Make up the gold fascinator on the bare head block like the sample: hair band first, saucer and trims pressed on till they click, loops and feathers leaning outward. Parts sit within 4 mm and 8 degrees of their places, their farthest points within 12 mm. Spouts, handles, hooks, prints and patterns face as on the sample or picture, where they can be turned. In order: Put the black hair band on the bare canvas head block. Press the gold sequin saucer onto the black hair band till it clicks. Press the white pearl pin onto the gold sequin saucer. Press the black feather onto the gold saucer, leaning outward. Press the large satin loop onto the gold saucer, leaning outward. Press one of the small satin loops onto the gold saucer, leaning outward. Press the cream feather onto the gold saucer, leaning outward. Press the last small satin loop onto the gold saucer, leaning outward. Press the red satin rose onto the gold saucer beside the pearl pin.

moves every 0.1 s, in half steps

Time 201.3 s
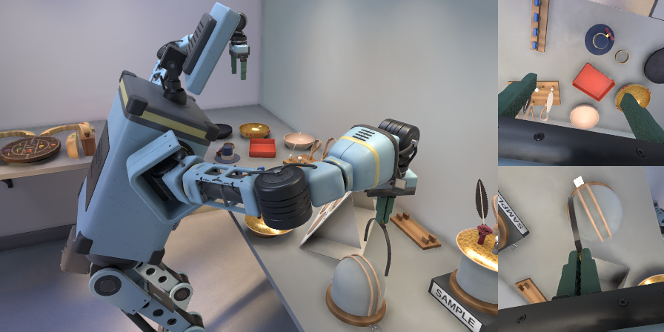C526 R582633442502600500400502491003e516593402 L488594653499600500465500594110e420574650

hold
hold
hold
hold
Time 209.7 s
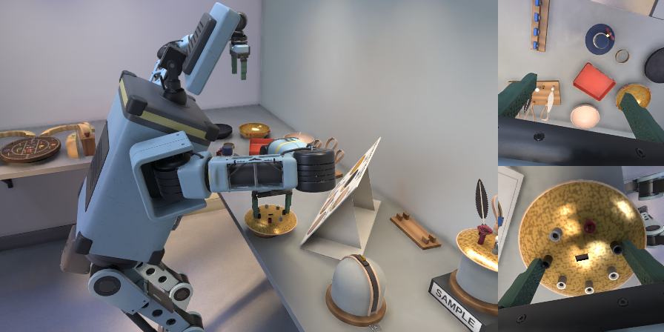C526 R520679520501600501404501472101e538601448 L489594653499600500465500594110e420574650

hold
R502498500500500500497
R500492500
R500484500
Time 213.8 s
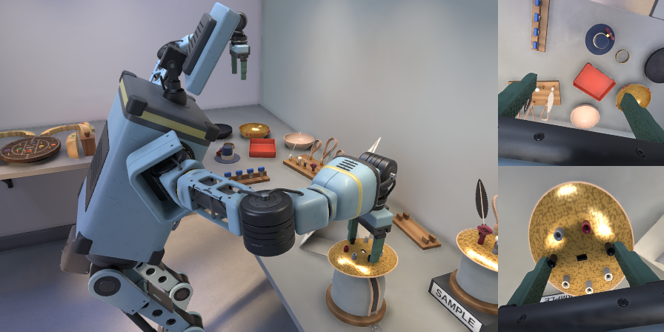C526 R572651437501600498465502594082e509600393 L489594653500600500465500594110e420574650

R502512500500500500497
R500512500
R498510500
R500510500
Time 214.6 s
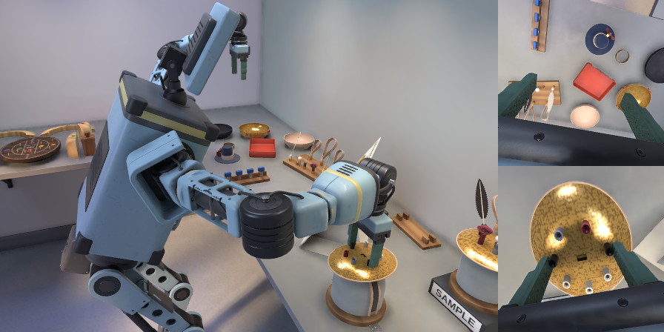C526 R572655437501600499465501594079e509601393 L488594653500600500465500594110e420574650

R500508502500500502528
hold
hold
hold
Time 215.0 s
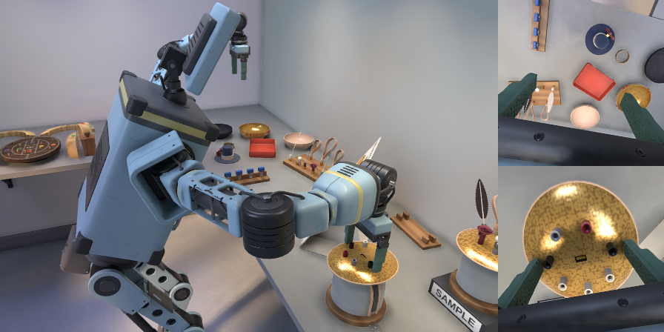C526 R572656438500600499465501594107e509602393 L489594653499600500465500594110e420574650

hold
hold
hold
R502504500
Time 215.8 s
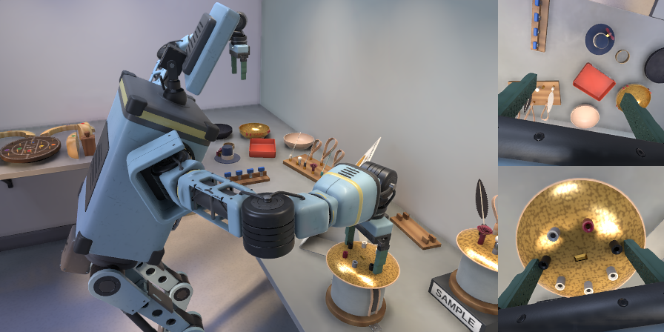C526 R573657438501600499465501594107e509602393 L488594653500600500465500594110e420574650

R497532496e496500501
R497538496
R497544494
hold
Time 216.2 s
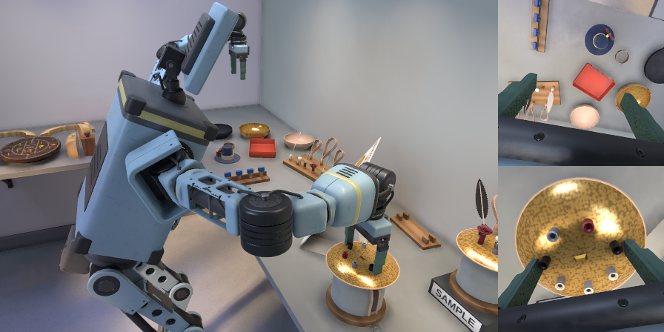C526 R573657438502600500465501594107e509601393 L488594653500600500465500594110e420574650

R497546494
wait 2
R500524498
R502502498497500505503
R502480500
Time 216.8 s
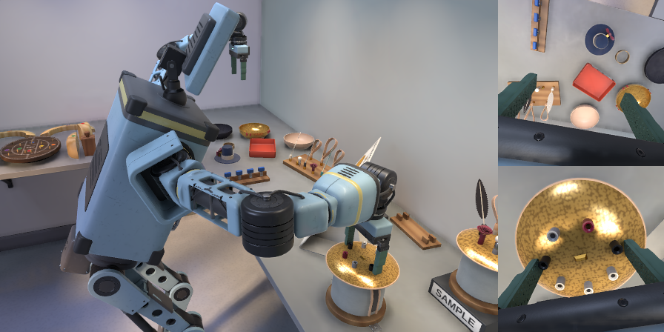C526 R573657438500600499465501594109e509601394 L488594653499600500465500594110e420574650

R502462500
R498466500
R498488500
hold
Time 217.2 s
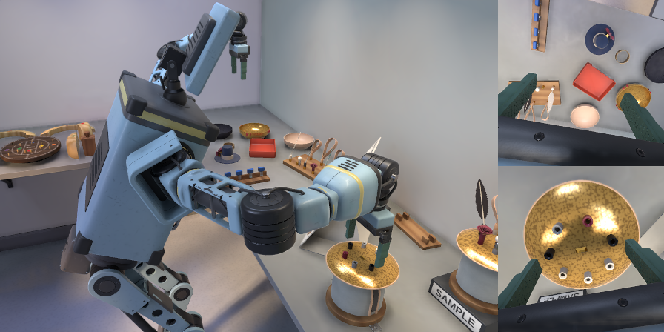C526 R573652438500600499465501594110e509600394 L488594653500600500465500594110e420574650

hold
hold
hold
R492494513500500500460
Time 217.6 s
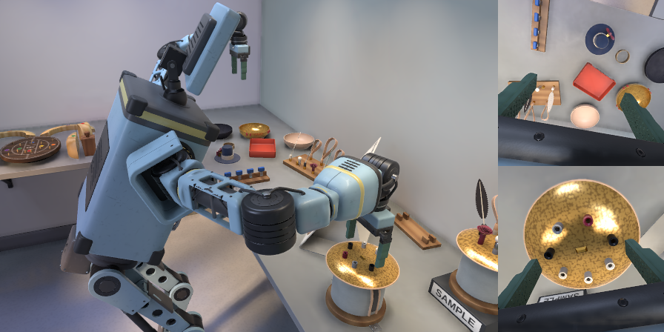C526 R573652438500600499465501594110e509600394 L488594653500600500465500594110e420574650

R482488529500500500460
R470486555500500500460
R462490577500500500460e515484516
R458494592500500500460e522478525
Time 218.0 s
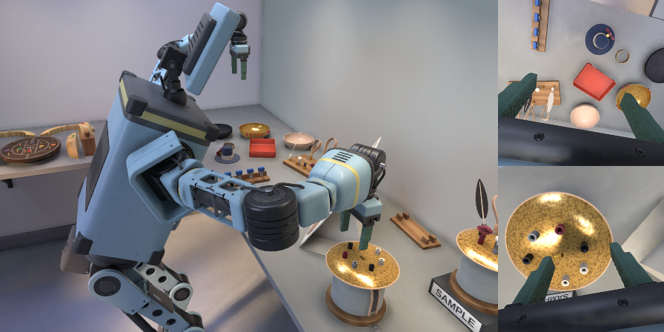C526 R567649449501600499465501594066e511598396 L488594653500600500465500594110e420574650

R457496598500502500466e530478534
R457500600500506500500e535480541
R462502601500512500500e541478552
R464506601500514502500e541480556
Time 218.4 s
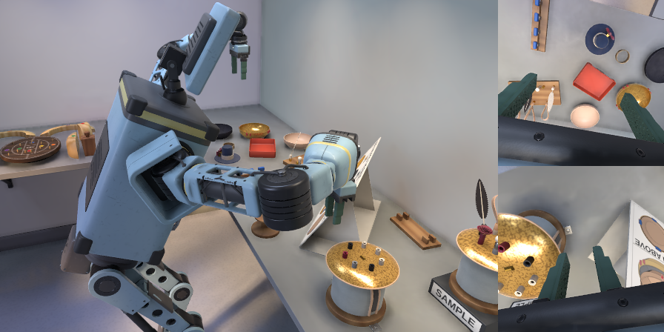C526 R558649471501600499470501595032e519593405 L488594653500600500465500594110e420574650

R466508603500516502500e543480566
R472508604502518500500e542480572
R474510603502518500500e541484580
R476514605502518500500e538484585
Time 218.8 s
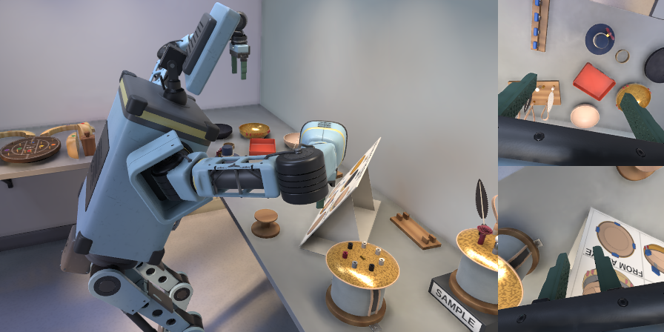C526 R552651494500600500482500598032e528589421 L489594653500600500465500594110e420574650

R480518604500518500500
R483518606502518500500
R485520606502518500500
R487520605502518498500e518496598
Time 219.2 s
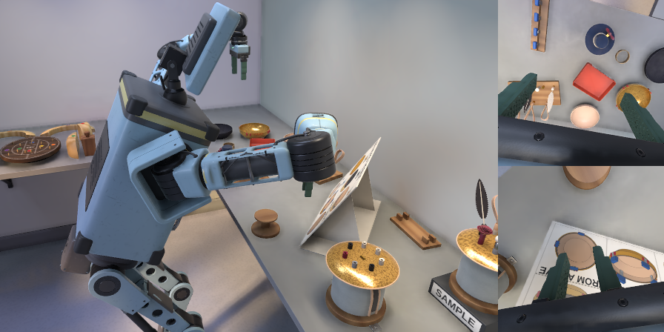C526 R547655517500600500495500600032e535588441 L489594653499600500465500594110e420574650

R489520605502516498500
R490520603502514500500
R491522595500512500500
R495518572500508498500
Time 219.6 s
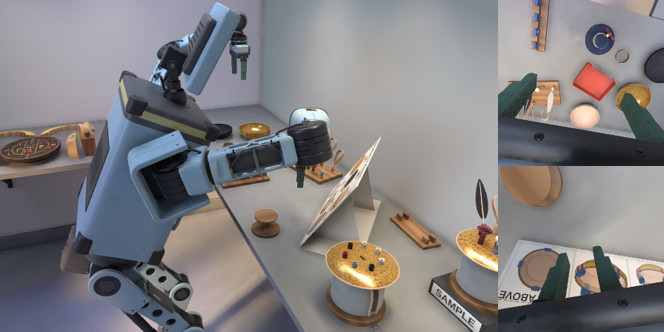C526 R545659539500600500507500600032e536590463 L489594653499600500465500594110e420574650

R499510547
R502504522
hold
hold
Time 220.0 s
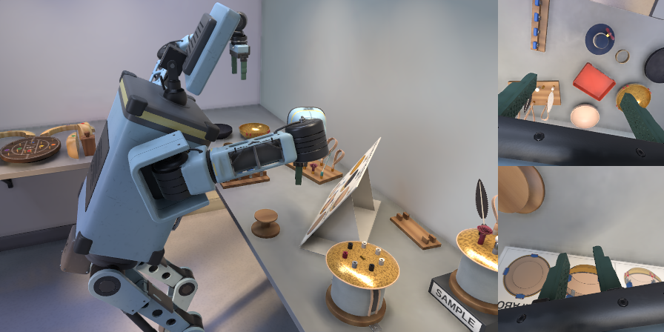C526 R544661546501600500508500600032e536591470 L489594653500600500465500594110e420574650

hold
hold
B501502500
B502506499
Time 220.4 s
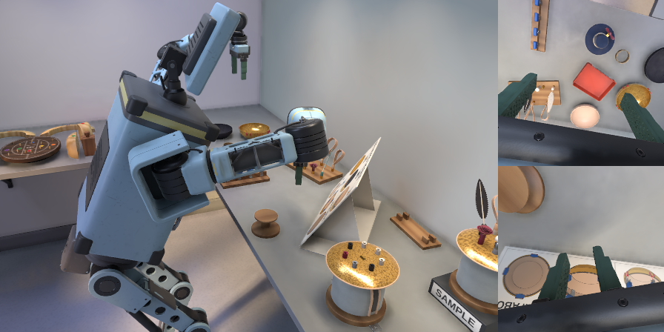C526 R544661546501600501508499600032e536591470 L489594653500600500465500594110e420574650

B504511499
B506515498
B508519498
B509523497
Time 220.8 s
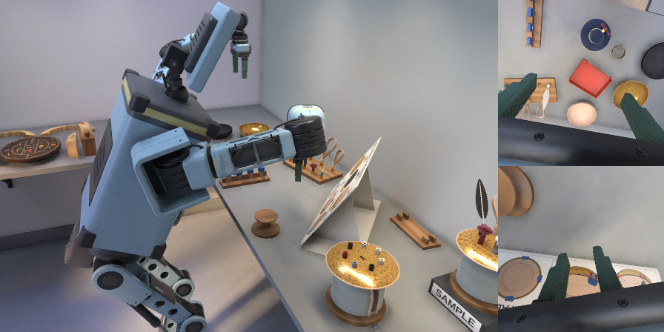C526 R545661553501600501508499600032e536591476 L490594660499600500466500594110e421574657

B510527497
R498500502 B512530496
B513532496
B513534496
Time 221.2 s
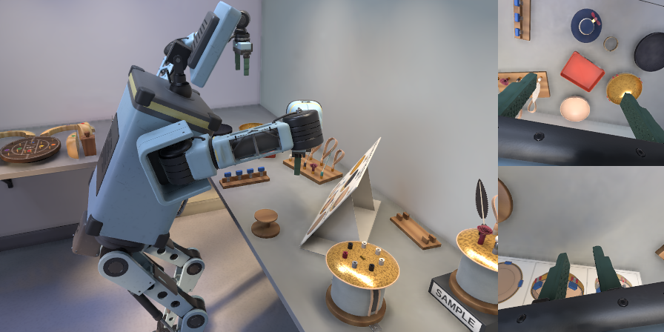C526 R545661566501600501510499600032e536591488 L492594674499600500467500594110e422574670

B514536496
B515537495
B515538495
B515538495
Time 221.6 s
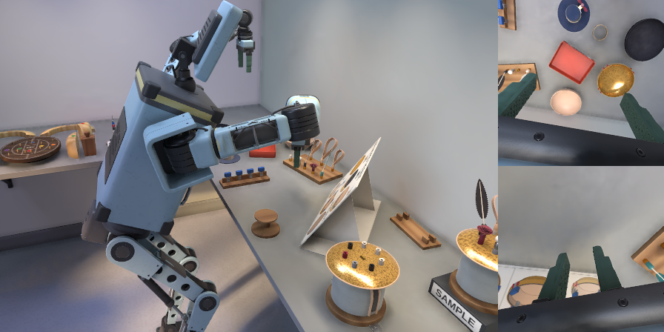C526 R547661581501600501511499599032e536591503 L494594690499600500468500595110e425574687

B514537496
B514536496
B514535496
B513533496
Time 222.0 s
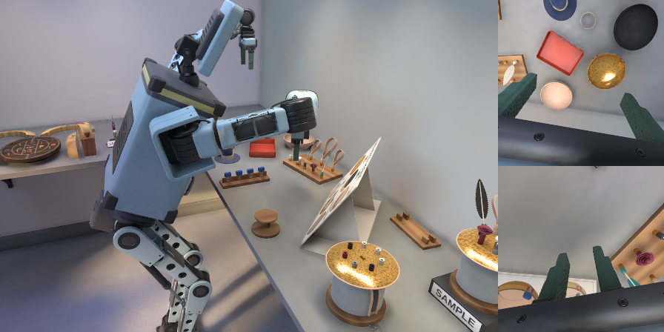C526 R548661597501600501512499599032e536591519 L497594706500600500470500595110e428574704

B512530496
B511527496
B509524497
B507521498
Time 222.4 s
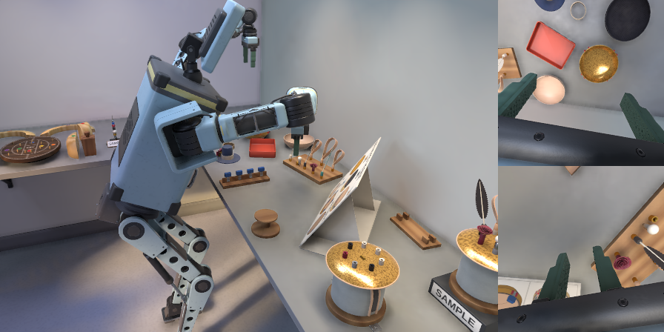C526 R549661607501600501513499599032e537591531 L499594717499600500470500596110e430574717

B506517498
B505512498
B503507499
hold
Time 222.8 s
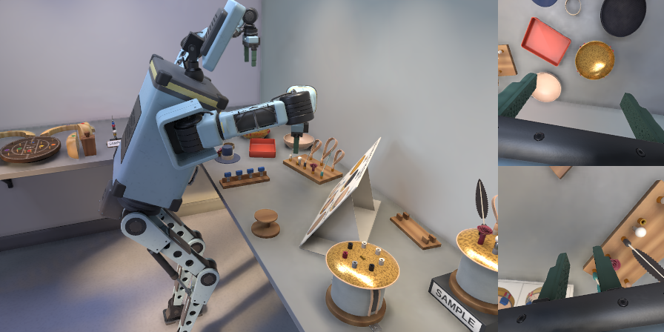C526 R550661612501600500514499599032e537591536 L500594722499600500471500596110e431574723

hold
hold
hold
hold
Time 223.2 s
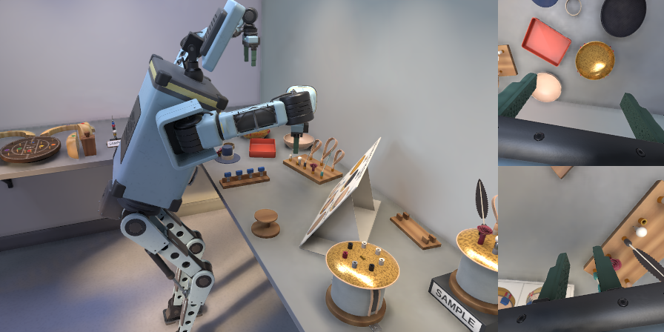C526 R549661612501600501514499599032e537591536 L500594722499600500471500596110e431574723

R502496512
R506492523
R511502541
R515518556
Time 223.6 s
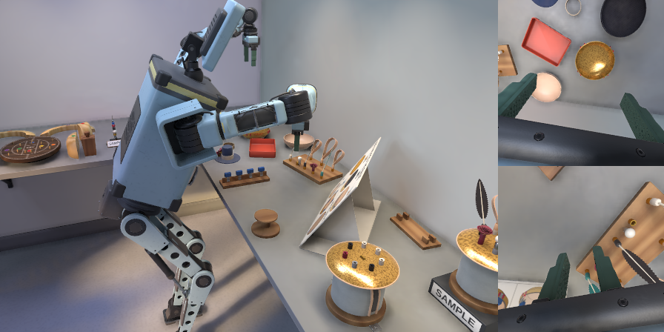C526 R551661618500600500514499599032e536592541 L500594722500600500471500596110e431574723

R521534570500502500500
R524542573500506500500
R526546571502508500500
R524542563502508500500
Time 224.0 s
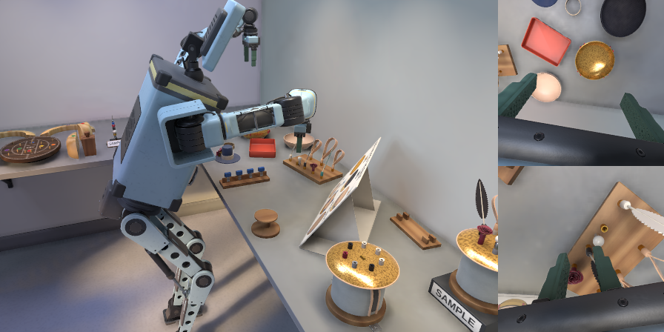C526 R556670633499600500518500598032e533601558 L500594722499600500471500596110e431574723

R517532546
R510522527e485516535
R506510511e492502515
hold
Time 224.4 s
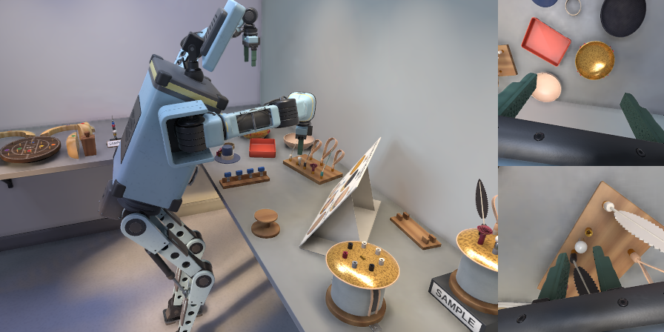C526 R558674638500600501519500598032e530605567 L500594722500600500471500596110e431574723

hold
hold
R502512500
R502524500
R500532498
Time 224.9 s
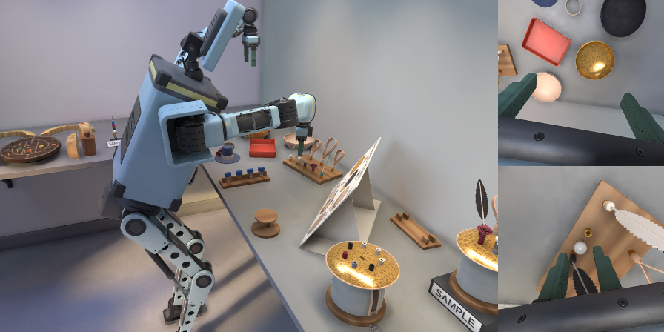C526 R558677638500600501519499598032e530607567 L500594722499600500471500596110e431574723

R500532500502498500500
R500530500
R500526500500500500500
R500516500
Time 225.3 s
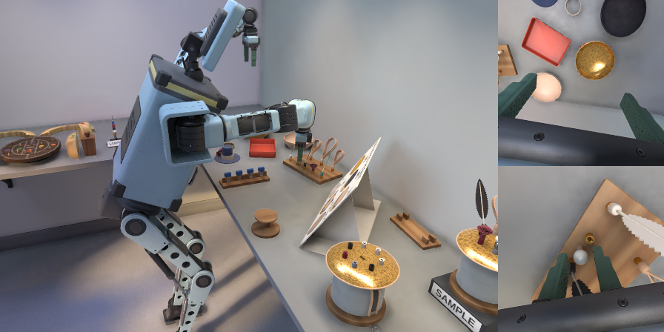C526 R558683638500600501519499598032e530611567 L500594722499600500471500596110e431574723

R500508500
hold
R500502500
R500500500500500500468
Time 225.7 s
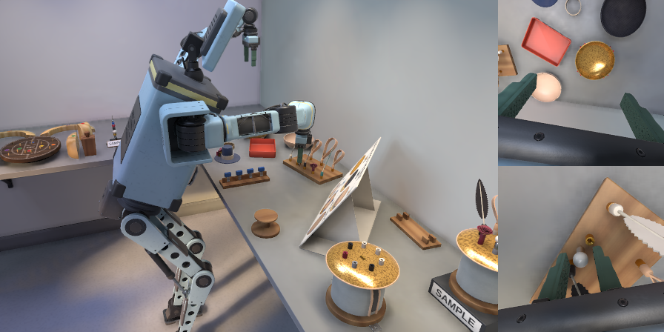C526 R558684638500600501519499598032e530611567 L500594722500600500471500596110e431574723

hold
R500500500
hold
hold
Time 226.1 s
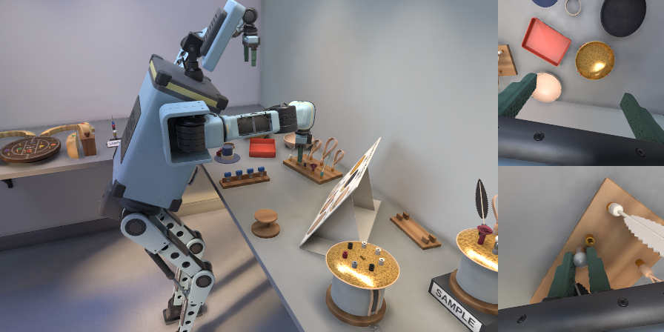C526 R558684638500600501519499598017e530611567 L500594722499600500471500596110e431574723

R500492500
R500484500
R500472500
R500466500
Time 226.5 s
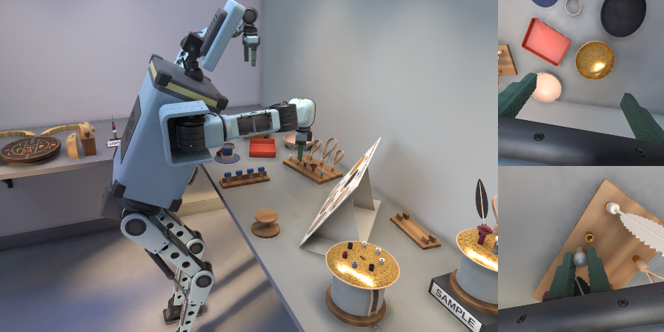C526 R558680638500600501519499598017e530610567 L500594722499600500471500596110e431574723

R500474500
hold
hold
hold
R495486495e503484491
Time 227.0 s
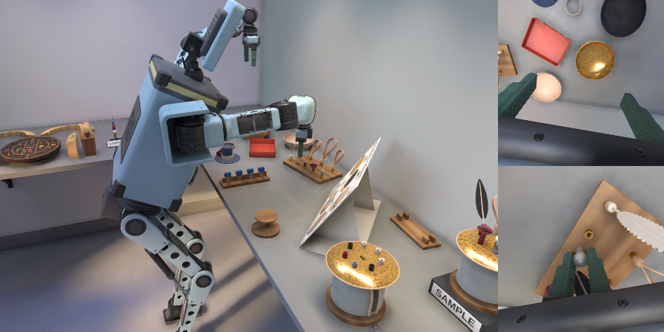C526 R558678638500600501519499598017e530608566 L500594722499600500471500596110e431574723

R486470486e509470478
R477446469e517454455
R468434452500502502500e520444436
R469428434
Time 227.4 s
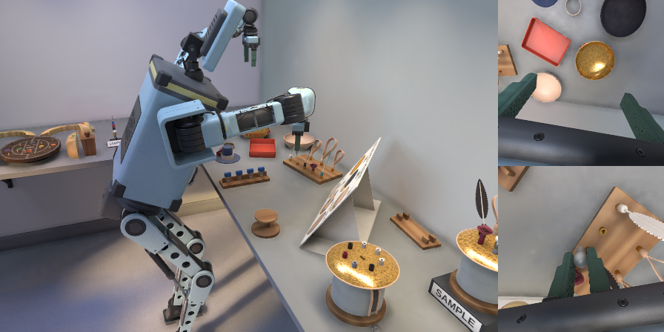C526 R552665630500600502519498598017e533599557 L500594722499600500471500596110e431574723

R471434420498502502500
R475446407498504502500
R478456400
R484466397498504500500e500466397
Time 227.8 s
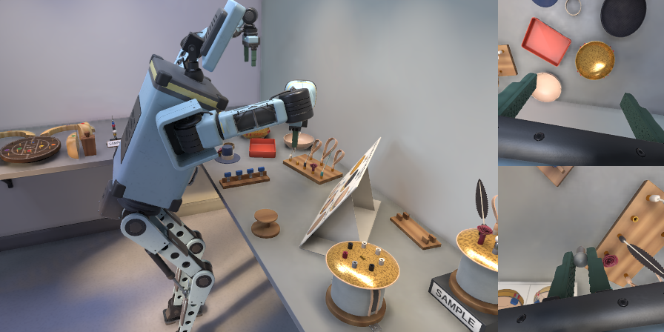C526 R548654611500600502521498598017e536589536 L500594722499600500471500596110e431574723

R487474395498504500500e493472396
R491480392498504502500e489484394
R492486390498504502500e485496393
R494490389498504502500e479502394
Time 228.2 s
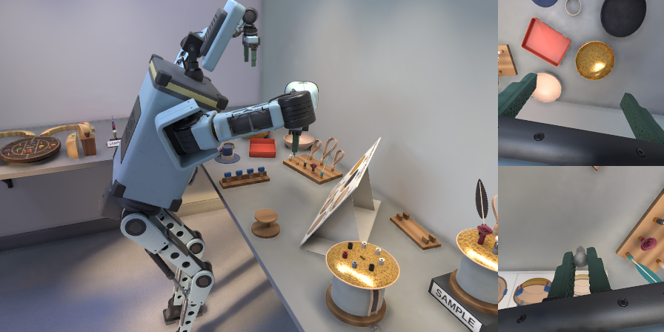C526 R546650587500600501524499597017e534585514 L500594722500600500471500596110e431574723

R497492391500504500500e471504393
R497496391500504500500e463504399
R499494391498504502500
R501494392498504502500
